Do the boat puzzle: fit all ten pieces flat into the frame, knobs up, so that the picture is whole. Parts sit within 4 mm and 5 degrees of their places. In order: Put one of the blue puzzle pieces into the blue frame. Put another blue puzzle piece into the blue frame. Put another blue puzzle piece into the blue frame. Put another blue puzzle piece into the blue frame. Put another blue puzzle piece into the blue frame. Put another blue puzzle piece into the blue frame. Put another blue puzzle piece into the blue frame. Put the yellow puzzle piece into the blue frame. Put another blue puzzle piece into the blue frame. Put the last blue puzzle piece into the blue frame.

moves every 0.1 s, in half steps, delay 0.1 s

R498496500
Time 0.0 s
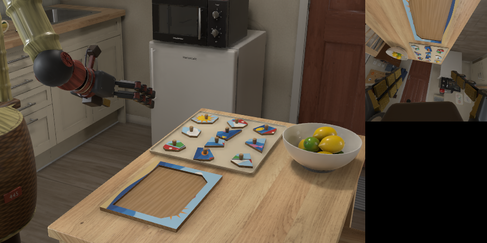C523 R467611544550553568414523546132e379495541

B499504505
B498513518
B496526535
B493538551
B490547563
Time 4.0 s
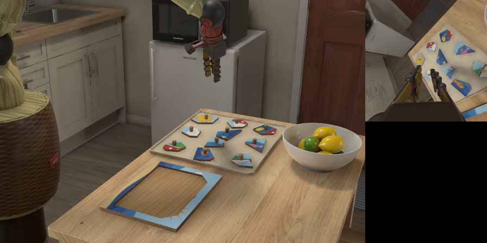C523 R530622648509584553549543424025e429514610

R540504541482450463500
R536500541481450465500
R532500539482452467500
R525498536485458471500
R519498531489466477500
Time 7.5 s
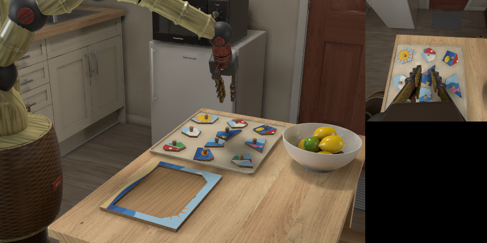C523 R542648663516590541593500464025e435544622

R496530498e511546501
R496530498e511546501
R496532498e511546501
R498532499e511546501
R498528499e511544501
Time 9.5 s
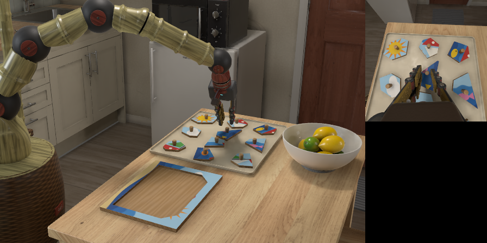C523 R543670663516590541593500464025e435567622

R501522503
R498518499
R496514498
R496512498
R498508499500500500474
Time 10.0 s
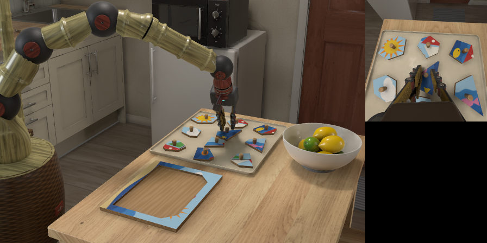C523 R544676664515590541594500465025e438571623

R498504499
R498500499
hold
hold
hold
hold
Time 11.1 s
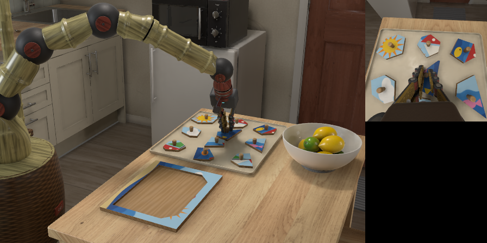C523 R544678664515590541594500465013e438572623

R498484499
R497470496501502498500
R494456493501510498500
R489452486500520500500
R482452476500530500500
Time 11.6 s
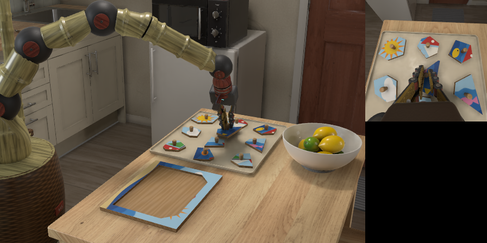C523 R543674664516590541593500463013e436569622

R474462466500536500500
R466476455500540500500
R461488446499542502500
R459496441499544502500
R456498438498542499500
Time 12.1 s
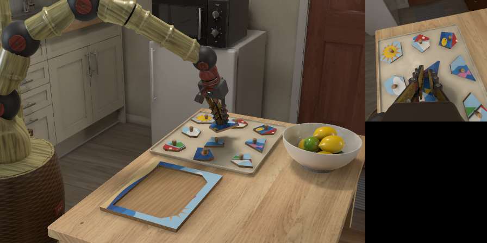C523 R537667655528590534577500436013e424557620

R456496438498542499500
R455496437500542500500
R456496438499542502500
R456498438499542502500
R456496438497542501500
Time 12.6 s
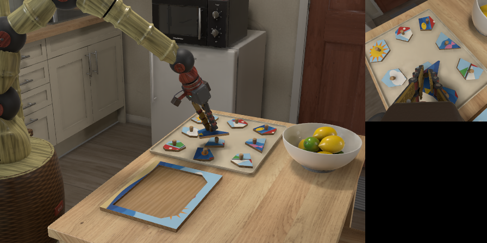C523 R526667640539589522548500412013e411548616

R455496437498542499500
R456496438498544499500
R456496438499544502500
R457498436499542502500
R457498436497542501500
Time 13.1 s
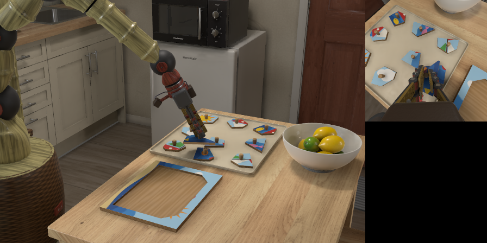C523 R515667625545589506513500401013e400542615

R457496436498544499500
R457496436498544499500
R457496436497542501500
R457496436497542501500
R459496437497544501500
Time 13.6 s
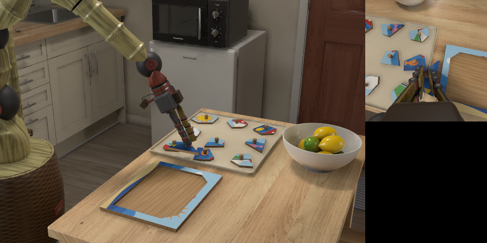C523 R505667609544589490477500403013e392540613

R457496436499544502500
R457496436499544502500
R457496436498544499500
R457496436498544499500
R457496436497542501500
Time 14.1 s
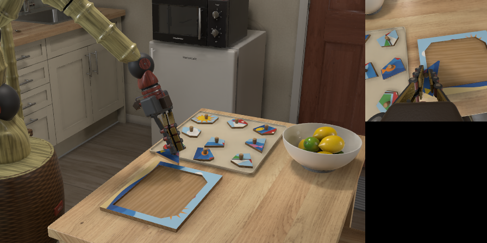C523 R494667594537589474443500418013e386540611

R460494435497542501500
R457498436497544501500
R457496436497544501500
R457496436497544501500
R458496434499542502500
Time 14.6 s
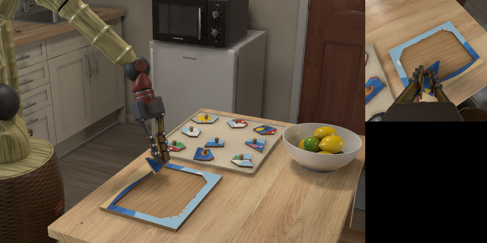C523 R484667578525589462417500445013e384541610

R457496436500542500500
R457496436498544499500
R459496437497544501500
R460500439497542501500
R461506442499542502500
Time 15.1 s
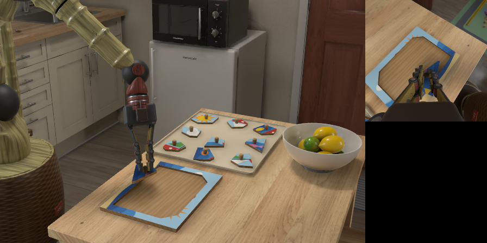C523 R473667562509589455402500479013e384542606

R465510448497542501500
R471510458497542501500
R481510471497534501500
R488506483500526500500
R491502491500514500500
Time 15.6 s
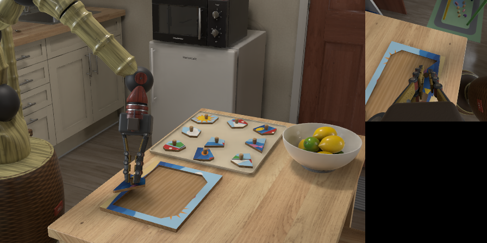C523 R466670551493589454401499514013e390544602

R495498496500506500500
hold
hold
hold
hold
hold
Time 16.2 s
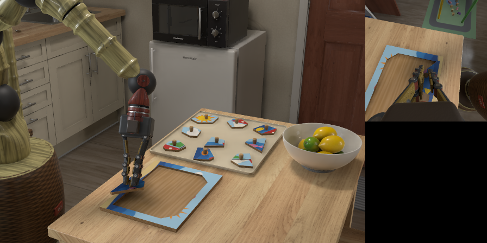C523 R465670550489589455402499520013e392545601

R500498500
hold
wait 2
R503500493499500497500
R509502486
R508508488
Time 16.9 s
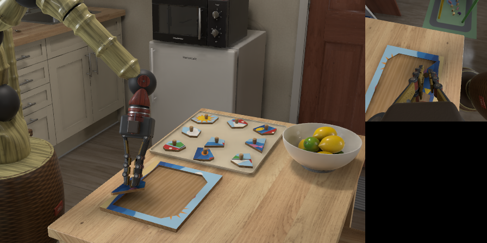C523 R466671549490589455402500520013e392545601

R503510495500498500500
R498514499
R498516499
R498516499
R500514500
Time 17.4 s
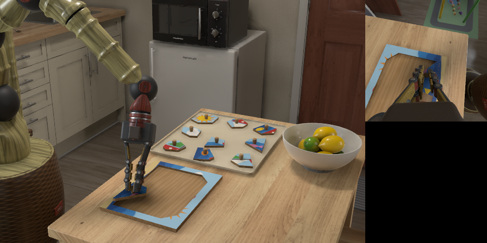C523 R466675548490588454402499520013e394547600

R497512501501500498500
R497510501
R496504498
R495502497
hold
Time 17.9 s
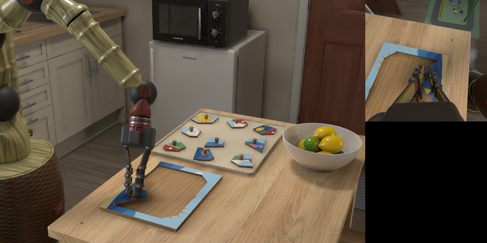C523 R466678548491589455402500520013e396548600

R494500499
hold
hold
R496498500499500502513
hold
hold
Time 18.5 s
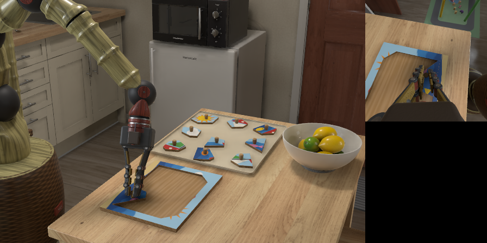C523 R466678548491589454402500520013e395548600

hold
hold
hold
hold
hold
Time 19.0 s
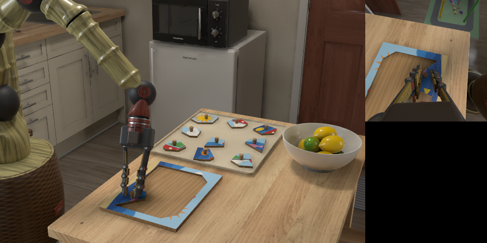C523 R466678548491588454402500520026e396548600

hold
hold
R498486499
R500474500
R505460504501492498500
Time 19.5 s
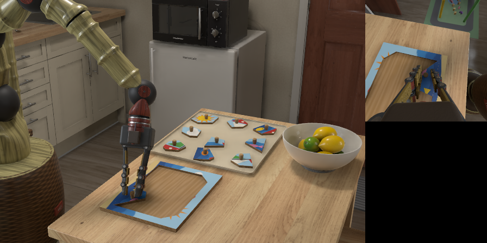C523 R466677548490588454402500520026e395548600

R509458513501482498500
R519458526503472499500
R528466540502464501500
R540478552502460501500
R547492564502460501500
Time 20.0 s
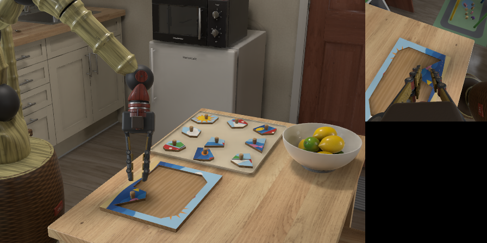C523 R471668554501589454400500498026e389544603

R552498569502460501500
R555498572503460499500
R554498574503460499500
R554496574503460499500
R554498574503460499500
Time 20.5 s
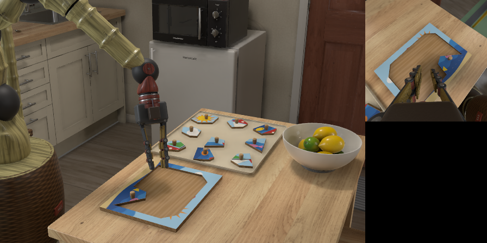C523 R484668572516589458407499464026e390543608

R555496572503460499500
R555498572503460499500
R556496573502460501500
R555498575502460501500
R555496575503460499500
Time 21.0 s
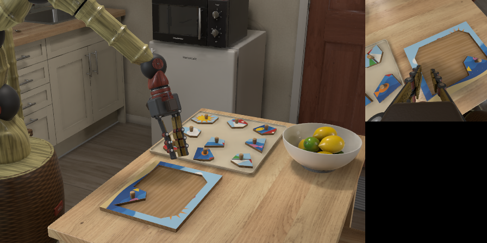C523 R499668591528590466424499435026e394544612

R554498574503460499500
R553496571503460499500
R551502570503458499500
R550506568503458499500
R543510558502460501500
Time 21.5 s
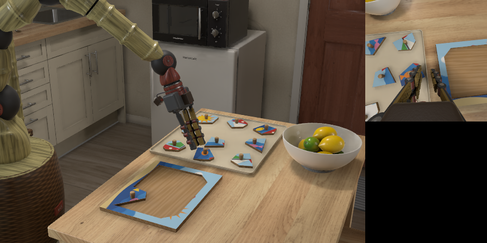C523 R513669609537590478452499412026e400546616

R535510547502462501500
R524508533503466499500
R515504520503474499500
R506500507503486499500
hold
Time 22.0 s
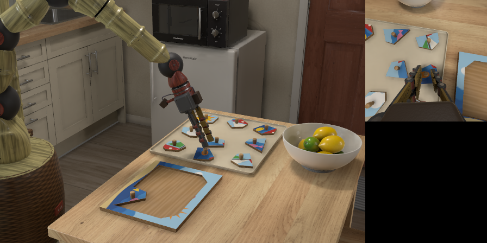C523 R520671619541591490478499402026e406547617

R498498499
R498498499500500500500
hold
hold
hold
hold
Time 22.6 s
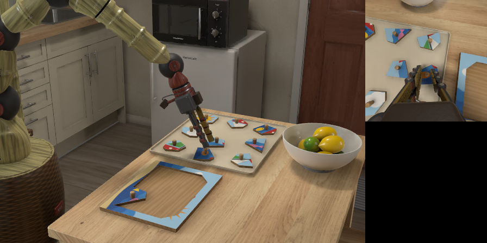C523 R521671619541591491479500402026e407548617

hold
R496494498
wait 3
R501506498
R502516496
R502524496
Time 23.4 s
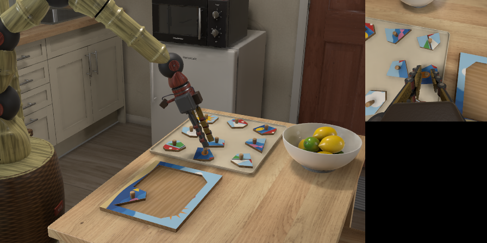C523 R521672619541591491479500402026e407548617

R499522497500500500500
R496516498
R496512498500500500474
R498506499
R498502499
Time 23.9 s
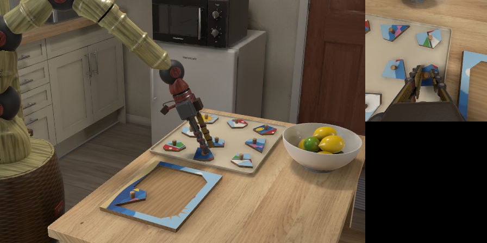C523 R521677619541591491479500402026e410550617

hold
hold
hold
hold
hold
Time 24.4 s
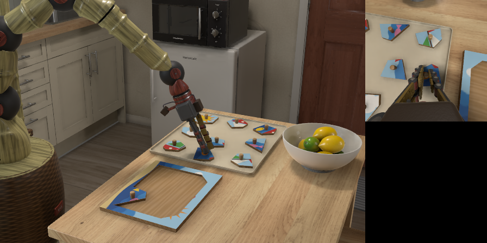C523 R521678619541591491479500402014e410550617

R498484499
R496470498
R491456491500502500500
R483454483500506500500
R472454471500510500500
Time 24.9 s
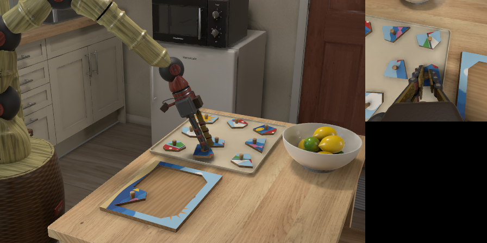C523 R520674618541591490478499402013e408548617

R457462460500512500500
R440476445500512500500
R430488434500512500500
R424496427500514500500
R423498424499514502500
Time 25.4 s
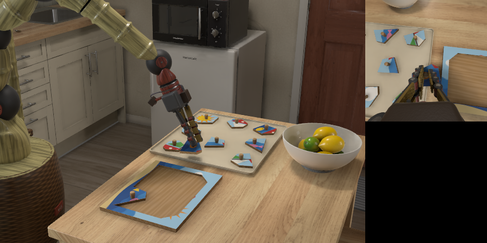C523 R509666607540591487469500405013e396542613

R422502426499514502500
R427506430499514502500
R436510439499514502500
R449510449497512501500
R463508465498510499500
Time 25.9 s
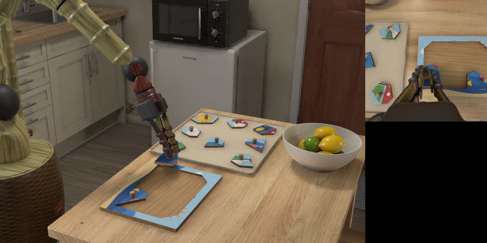C523 R490668590538591483458500409013e383539609

R475508477500508500500
R487502490
R494498495
hold
hold
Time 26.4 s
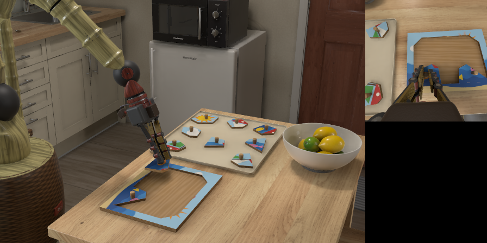C523 R485670585537591480453500411013e381539608

hold
R498506499
R498514499
R498524499
R498524499
R498520499
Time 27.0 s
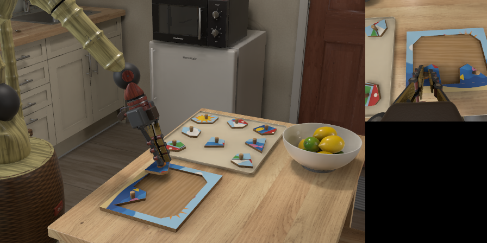C523 R485673585537591480454500411013e382540608

R498514499
R496510498
R496508498
R497504501
R496502503
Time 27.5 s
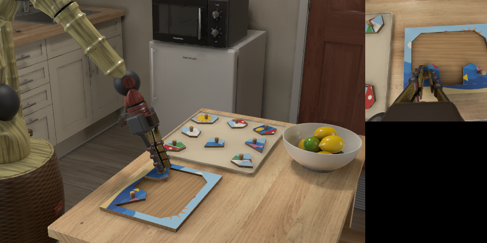C523 R485678585537591480453500411013e385542608

R496500503
hold
R497500501
hold
hold
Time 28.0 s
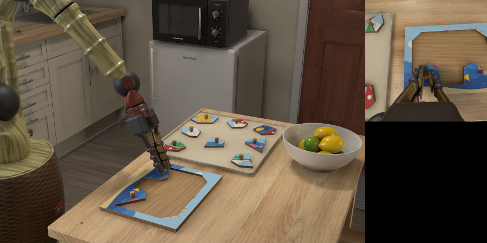C523 R485678586538591480454500411013e385542608

hold
R497498501500500500513
hold
hold
hold
hold
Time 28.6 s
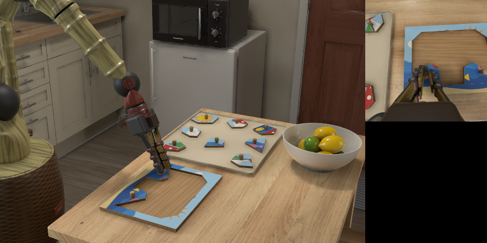C523 R485678586538591480453500411015e385542608

hold
hold
hold
R496486498
R498472499500498500500
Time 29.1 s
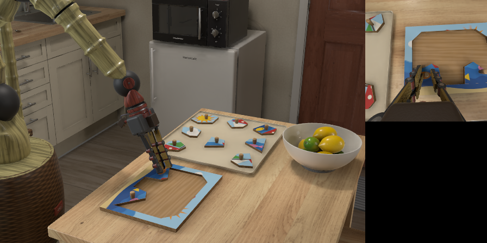C523 R485678586537591480454500411025e385542608

R507458503501494498500
R517456510500486500500
R534458521500478500500
R551464533500474500500
R567478545501472498500
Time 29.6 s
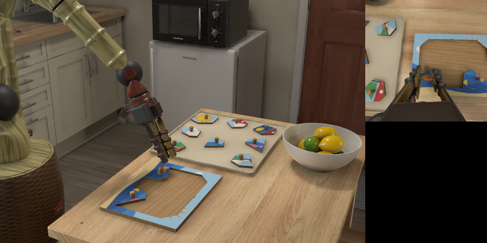C523 R490669589540590484464500407026e383538608

R579490553501470498500
R585498558501470498500
R591496560501470498500
R592496563501470498500
R592494563501468498500
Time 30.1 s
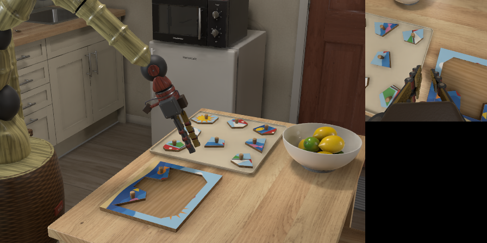C523 R511668603542591494488499401026e396541609

R590498562502468496500
R593496561502470496500
R593496561502470496500
R593494561501470498500
R590496562501470498500
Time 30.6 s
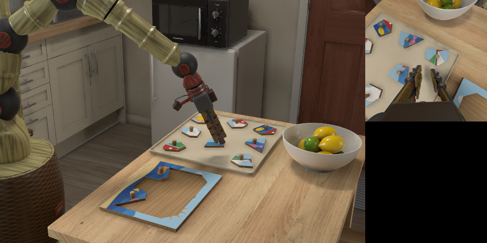C523 R535668618543590506515499401026e414549612

R590496562502470496500
R589502560502470496500
R585504555504470497500
R573510547504470497500
R559508539502470496500
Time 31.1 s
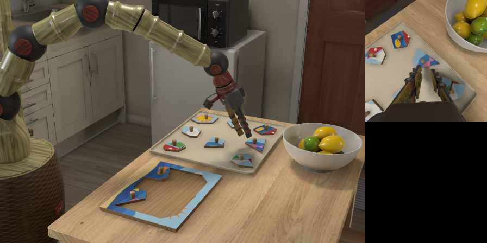C523 R558669633540590517540500408026e432563615

R540506528502474496500
R523502517502482496500
R511500505501490498500
hold
hold
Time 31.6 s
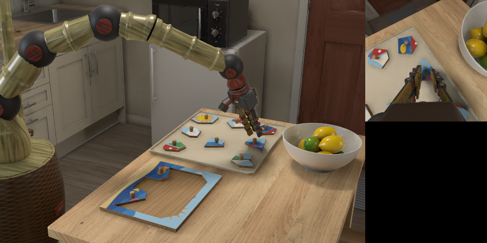C523 R566671639537590524555500416026e441572616

R496500498
hold
hold
hold
R496504498
R496514500
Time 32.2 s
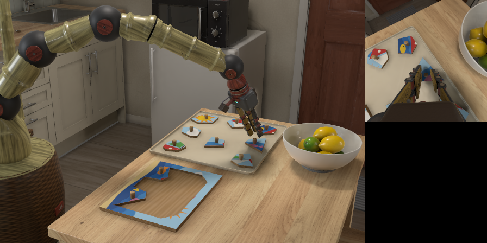C523 R566671639537590524555500416026e441573616

R496522500
R498520499501500498500
R499514497
R498510499501500498474
R498504499
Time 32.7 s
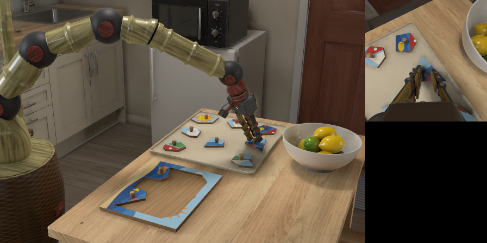C523 R566676639537589524555500416026e442575616

R496502498500500500500
hold
hold
R498496499
hold
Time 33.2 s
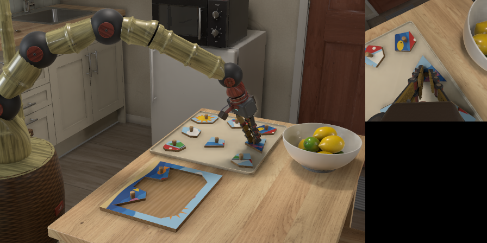C523 R566678639538589524555500416014e442575616

hold
R498484499
R496470498
R491456491500508500500
R482452483500518500500
